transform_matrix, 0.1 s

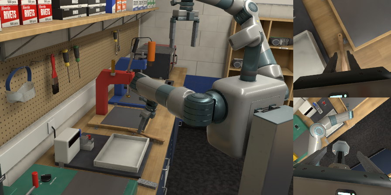R 442 20 1565, 0 0 -100, 0 -100 0, 128. L 765 19 959, 28 14 -95, 45 -89 0, 39. Camera -625 971 1782, 77 -54 -33, -56 -83 6
right matrix: 1.000 0.001 -0.002 0.442 0.001 -1.000 0.000 0.020 -0.002 0.000 -1.000 1.565; gripper: 0.128
left matrix: 0.850 0.448 0.277 0.765 0.426 -0.894 0.139 0.019 0.310 0.000 -0.951 0.959; gripper: 0.039

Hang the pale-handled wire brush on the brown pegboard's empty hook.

right matrix: 1.000 0.001 -0.001 0.442 0.001 -1.000 0.000 0.020 -0.001 0.000 -1.000 1.565
left matrix: 0.854 0.440 0.277 0.754 0.419 -0.898 0.136 0.013 0.309 0.000 -0.951 0.944; gripper: 0.034
